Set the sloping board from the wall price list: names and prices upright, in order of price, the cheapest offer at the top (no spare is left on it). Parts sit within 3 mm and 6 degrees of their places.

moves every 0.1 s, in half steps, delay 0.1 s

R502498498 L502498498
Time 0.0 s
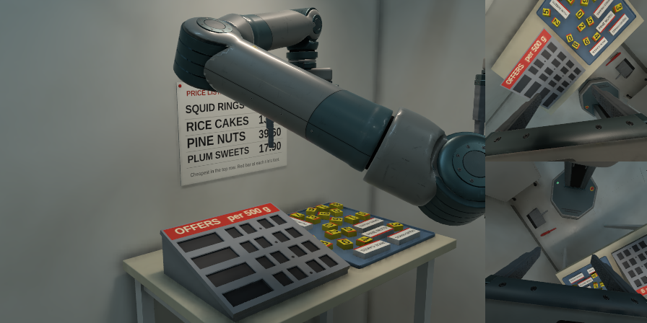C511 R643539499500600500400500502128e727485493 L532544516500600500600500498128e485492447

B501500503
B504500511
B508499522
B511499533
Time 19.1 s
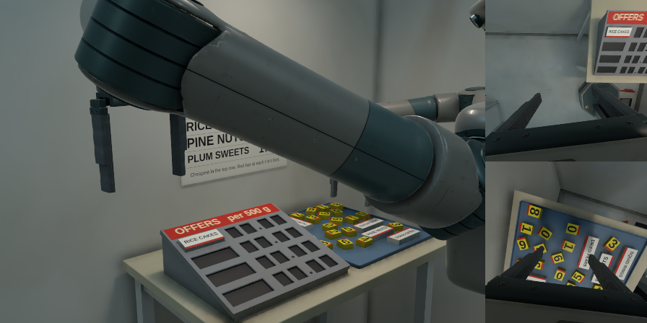C511 R585609611498600502568503426115e668530589 L459544436500600500568500574128e480492355

R506552499496530494500
R504530498498520496500
hold
hold
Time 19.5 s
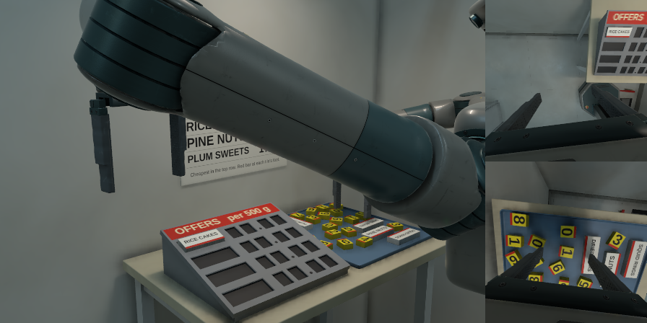C511 R585616611500600500557500418115e666532590 L459544436500600500568500574128e480492355

hold
hold
R500498498500500500460
R500498498500500500460
R500498498500500500460
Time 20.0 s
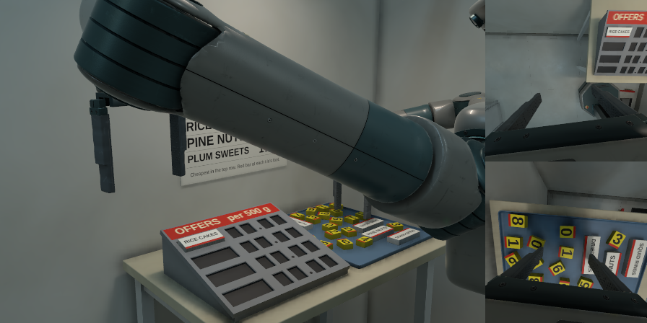C511 R585616611501600500556500417085e666532590 L459544436500600500568500574128e480492355

R502498500500500502465
hold
hold
R502498500500500500500
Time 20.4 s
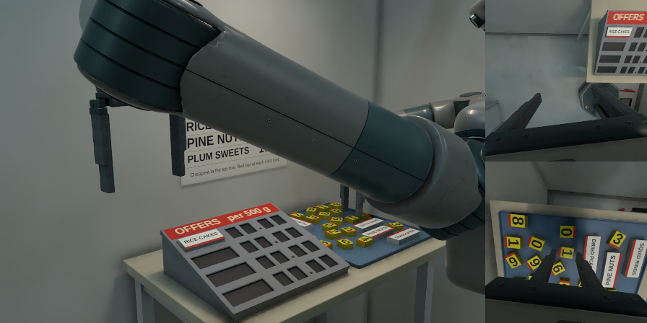C511 R585616611500600500556500417050e666532590 L459544436500600500568500574128e480492355

R502502502
R504506504
R504514502
R504520502
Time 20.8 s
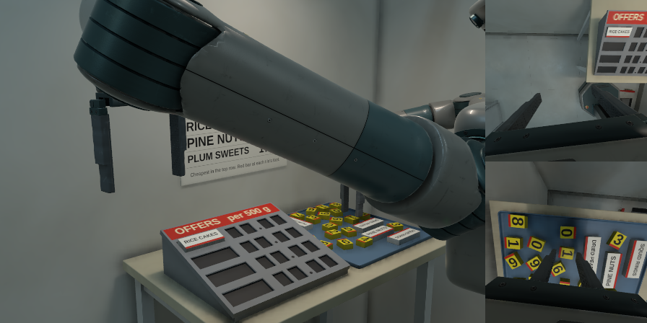C511 R586618612500600500556500417050e666533590 L459544436500600500568500574128e480492355

R502524500
R502524500
hold
R502508498
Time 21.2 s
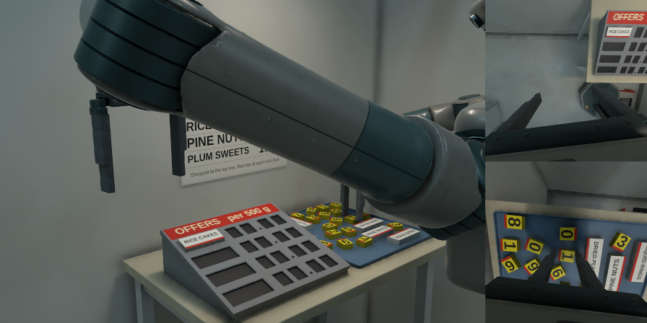C511 R586621612500600500556500417050e666534590 L459544436500600500568500574128e480492355

hold
hold
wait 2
R502498498500502500484
hold
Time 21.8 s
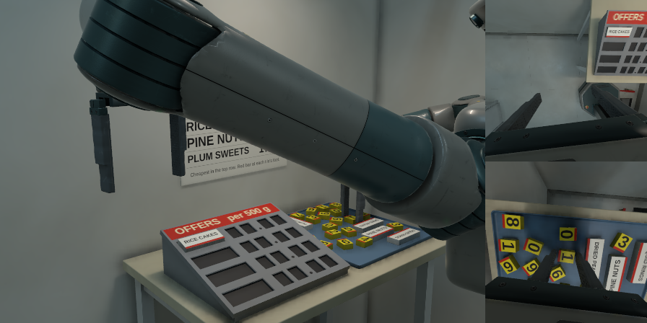C511 R586622612500600500556500417047e666535590 L459544436500600500568500574128e480492355

hold
hold
R500494500500500500494
R500480500
R498462496
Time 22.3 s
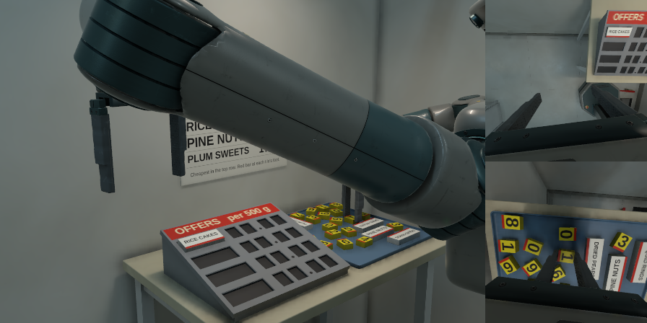C511 R586622612500600500556500417039e666534590 L459544436500600500568500574128e480492355

R487440485
R471426468500496500500
R445420444502478502500e460464503
R423424422504456502500e442458503
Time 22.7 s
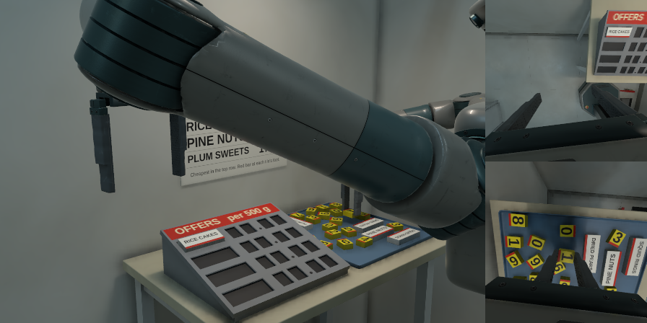C511 R584614610500600500556500417039e666532590 L459544436500600500568500574128e480492355

R406434406506428503500
R397446396508406503500
R393454393510392503500
R390460391510386501500
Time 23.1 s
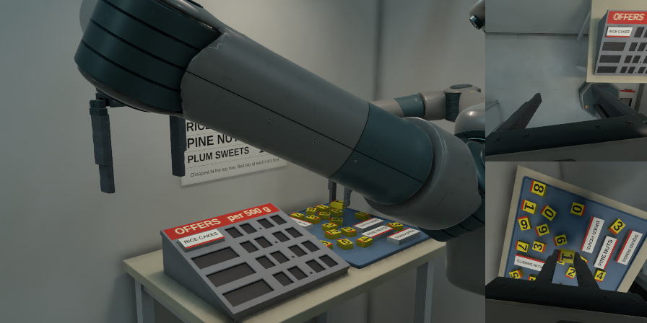C511 R571604598498600503579503439039e656526590 L459544436500600500568500574128e480492355

R390462391512384501500
R390464391514384499500e385470488
R390462391516382499500
R390462389516382499500
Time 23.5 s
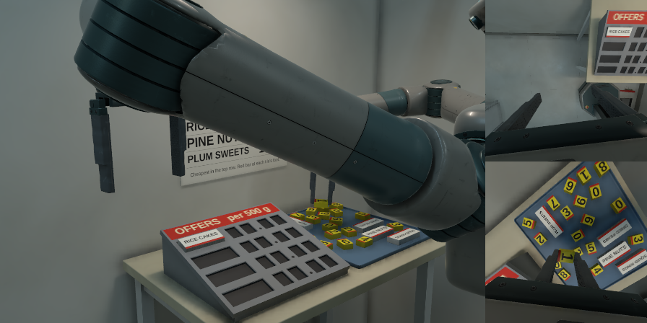C511 R553598581495600507600505496039e640523590 L459544436500600500568500573128e480492355

R390464389516384497500
R388464389518384495500
R388464391519384492500e370470453
R390464391521384492500e371468445
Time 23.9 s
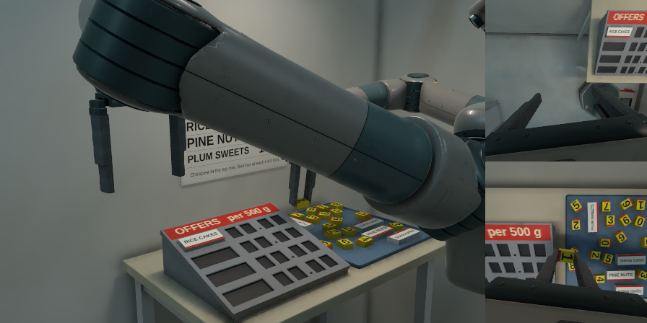C511 R533592562491599512578499563039e616517584 L459544436500600500568500574128e480492355

R390462391523384492500
R390464391523384490500
R389470393523386488500
R387480397525386486500
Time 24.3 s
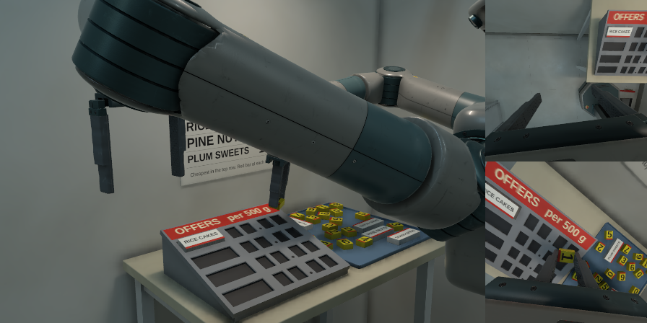C511 R518587548488598517533488594039e601513577 L459544436500600500568500574128e480492355

R388504407527386486500
R395530425527390486500
R420554455525404486500e423526442
R446566480519422488500
